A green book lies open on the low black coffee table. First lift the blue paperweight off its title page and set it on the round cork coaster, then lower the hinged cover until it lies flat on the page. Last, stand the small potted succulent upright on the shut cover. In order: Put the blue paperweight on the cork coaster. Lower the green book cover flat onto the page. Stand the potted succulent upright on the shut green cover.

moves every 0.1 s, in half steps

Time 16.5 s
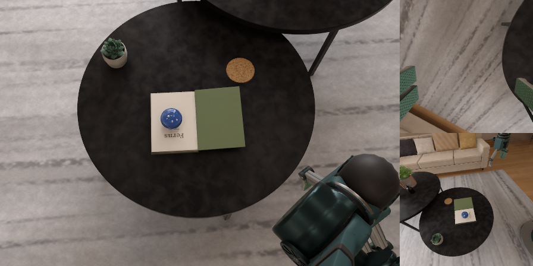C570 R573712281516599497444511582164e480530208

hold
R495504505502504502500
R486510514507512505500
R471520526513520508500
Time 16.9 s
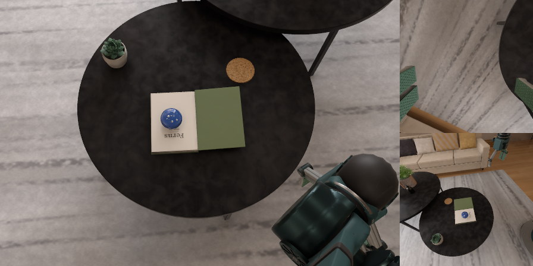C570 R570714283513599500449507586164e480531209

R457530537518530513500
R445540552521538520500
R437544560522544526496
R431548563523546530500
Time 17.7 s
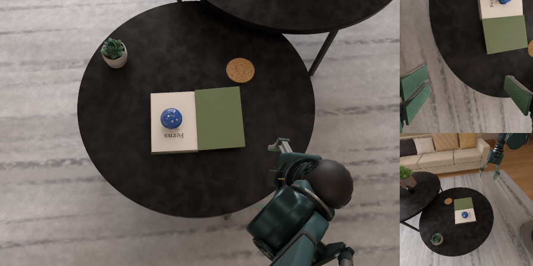C570 R542734309486595528517474595128e487542221

R428550565514538537477
R430550565512538537500
R430548565510536536487
R430550565508532536500
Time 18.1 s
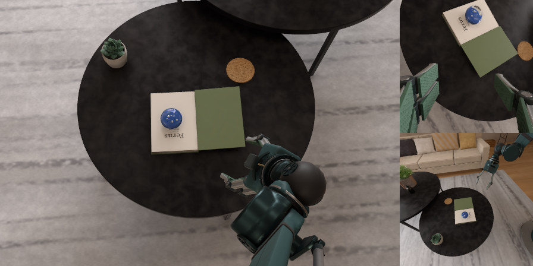C570 R527745323473587541550476583103e491553231

R430550565508530536500
R430550565506528536500
R431550563504526535500
R430550565503522533500
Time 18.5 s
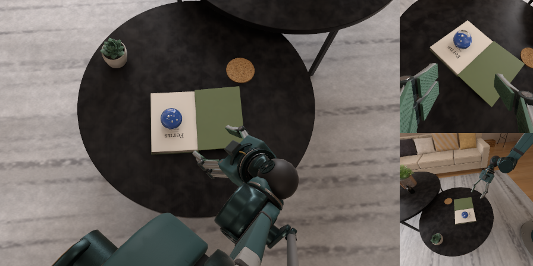C570 R511756338463577551572489569103e494567242

R432550566503520531500
R433552564503520529500
R433552564501518529500
R433552562502514525500
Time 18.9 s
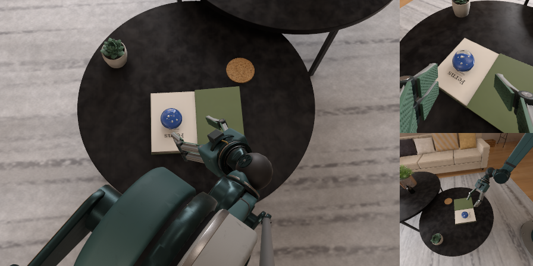C570 R496768352456568558582505557103e493583255

R439550559501510518500
R452540547500506512500
R468530531501504508500
R483518517
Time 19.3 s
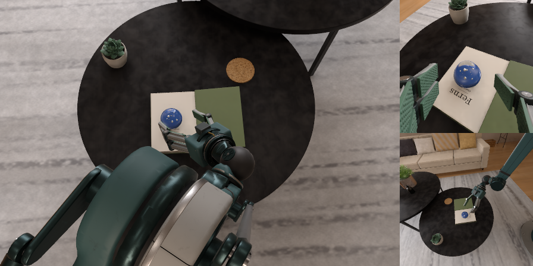C570 R487776361453564560584512553103e489594263

R493508507
hold
hold
R500502500
R495510505
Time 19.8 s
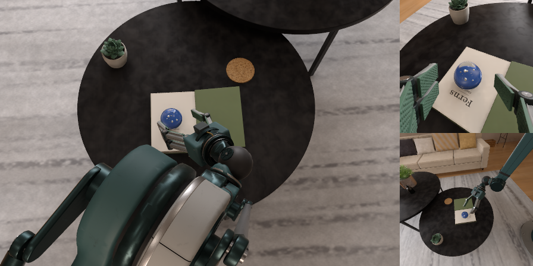C570 R486776361453564560584512553103e489596264

R489520514
R484532522
R479540527
R479540527
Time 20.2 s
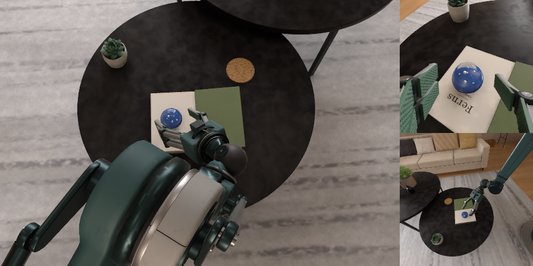C570 R483783366452564560584512553103e487602268

R482534523500500500481
R487526516
R490520512
hold
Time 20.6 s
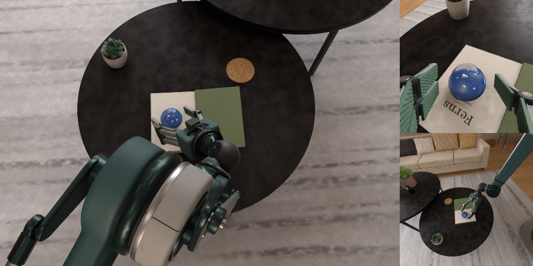C570 R480789370452564560584512553102e485609271

R498504502
R500500500500500500470
hold
hold
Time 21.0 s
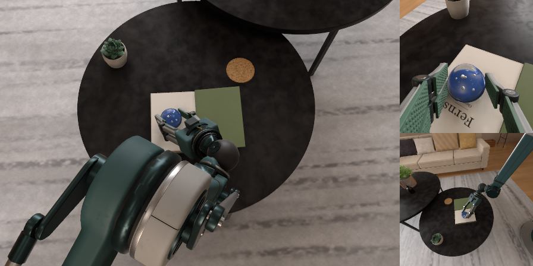C570 R480790370452564560584512553068e485609271

hold
hold
hold
R504484503500502498500
R511470510500504498500
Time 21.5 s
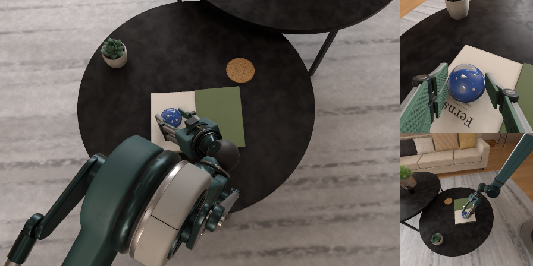C570 R480789371453564561584512553068e485608271

R529460523500512500500
R548458539502520502500
R562464553502526500500
R571476563502530500500
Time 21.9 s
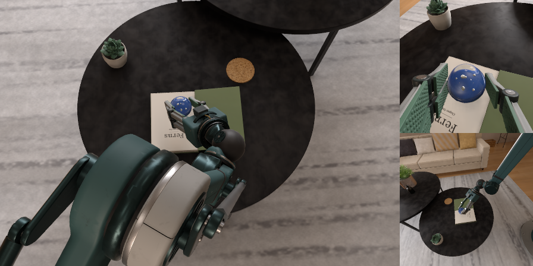C570 R489781379460565565590513542068e485602269

R577486564502532498500
R579494564504534499500
R577500564504534499500
R576502565502534498500
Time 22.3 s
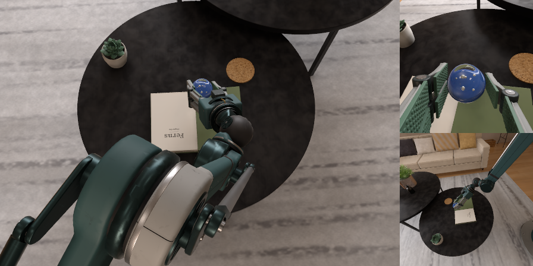C570 R506779393476565572597513521068e485604270

R576506565502534498500
R575510563503534496500
R575512561503532496500
R575516561502532498500
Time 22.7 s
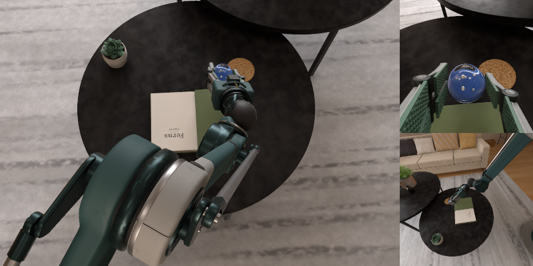C570 R523782407493565576599513498068e484611273

R570520556502530498500
R561524549503526496500
R543522534503518496500
R525520520
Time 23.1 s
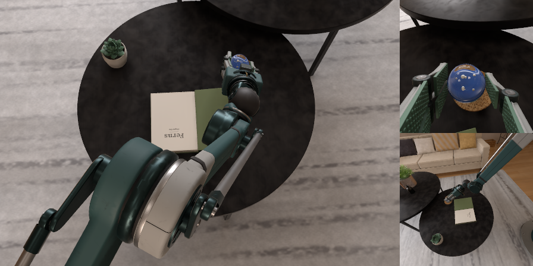C570 R536787418507565576597512481068e484622275

R511510508
hold
hold
hold
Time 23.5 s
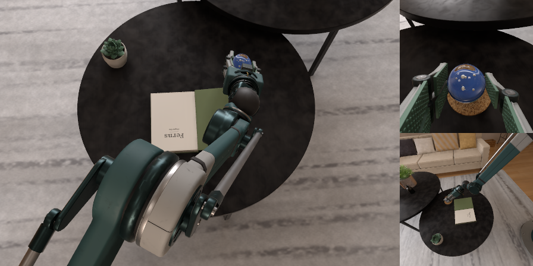C570 R537789419508564576597512480068e484624276

R500510500
R500520500
R500522500
R500518498500500500534
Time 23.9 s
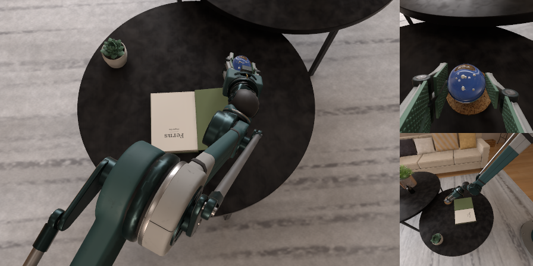C570 R537792419508564576597512480068e484627276

R500510500
hold
hold
hold
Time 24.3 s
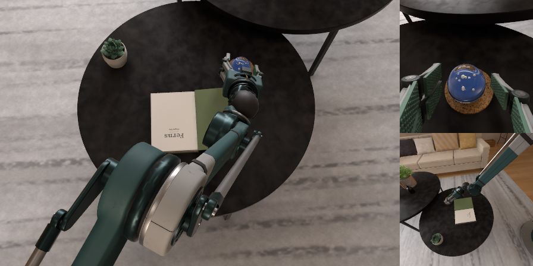C570 R537793419508564576597512480101e484629276

hold
hold
hold
R499490492502500502500
R501476482503498505500
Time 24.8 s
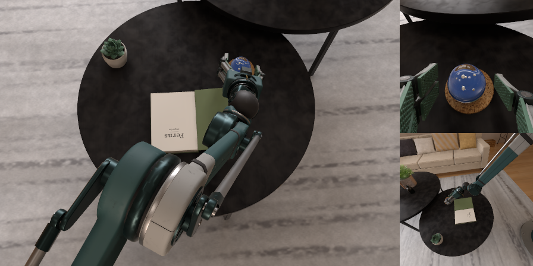C570 R537793419508564577597512480102e485628276

R501464468504494511500
R504460454507490519494
R504454438508484528500
R507456424507480534464
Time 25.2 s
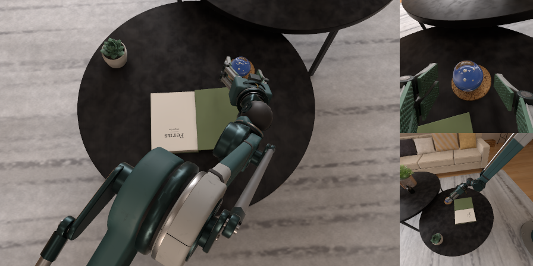C570 R537784409495561579596525486102e492619270

R510458416506480536500
R510468416504478535462
R509478424501478533500
R507490434499482528500
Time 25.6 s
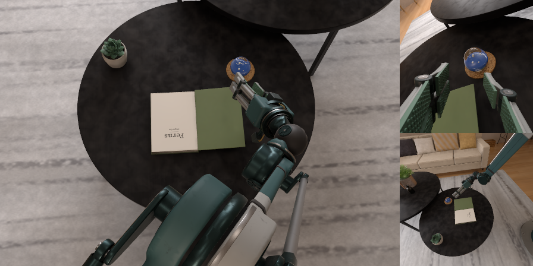C570 R539777391471555579588548499064e504615260

R506504454499488520500
R504514474498492510500
R502512490
R500506498500496502500
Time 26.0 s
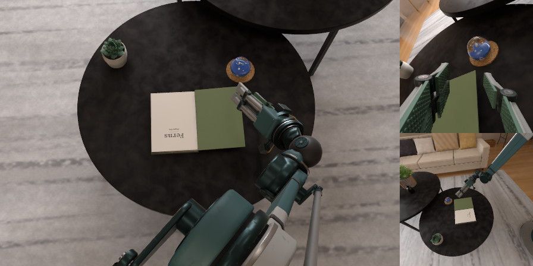C570 R540778384462552577583555503064e509619257

R500502500
hold
R498502500
R496516499
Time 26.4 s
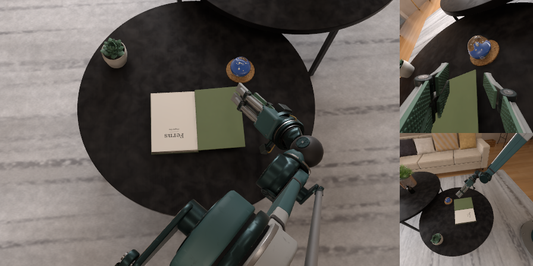C570 R540779384461552576583556504064e509620257

R492532501
R488546500
R484554499
R478546498
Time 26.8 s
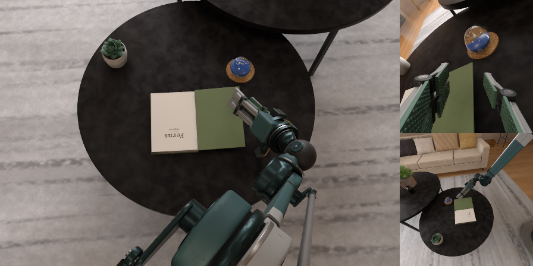C570 R537788384461552576583556505064e509627259

R472530499
R468514499
R468504497
R478488498499500496500
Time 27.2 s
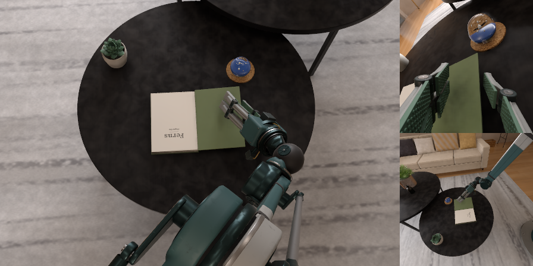C570 R531792383461552576583556504064e507629261

R488474500497498491500
R490458500496498487500
R486446500497498483491
R472430497497498479500
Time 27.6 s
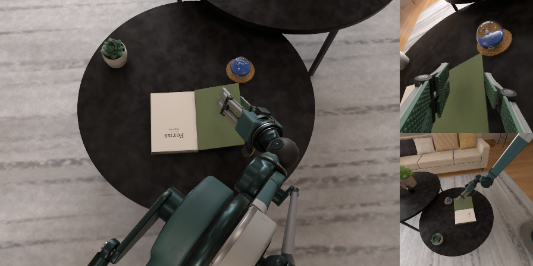C570 R528783383466556575588547504064e503616262

R458420497498498473471
R441420498499498469500
R431430499499500469484
R423444497499500467500
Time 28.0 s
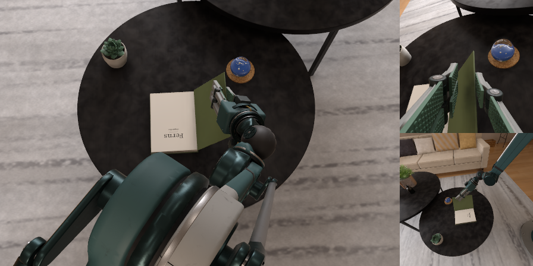C570 R516767383479563574596527504030e490592262

R417456496500498465500
R411472497500500465500
R409486497499500467500
R419498497497500467500
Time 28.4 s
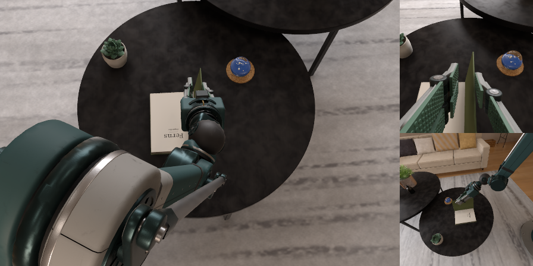C570 R497760382496567574600501505030e472579265

R430504496495500467500
R427516498489502468500
R423530497485504469500
R425540498481506470500
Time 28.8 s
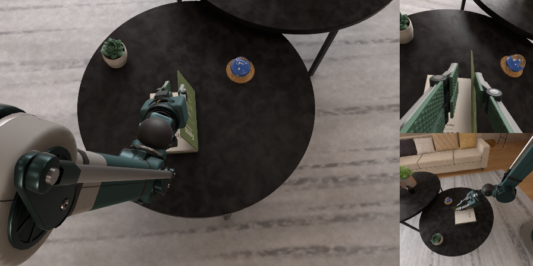C570 R481764381513570570597477505030e453578272

R432546497476508472500
R442548496474510473500
R452550496474512475500
R460552497473514477500
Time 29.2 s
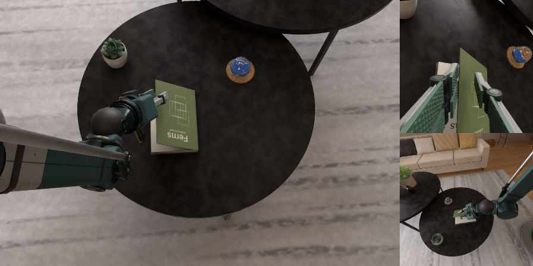C570 R468774380532576556591459504030e435583279

R468554499473514477500
R478550498475514480500
R484544497478514484500
R490534498484512489500
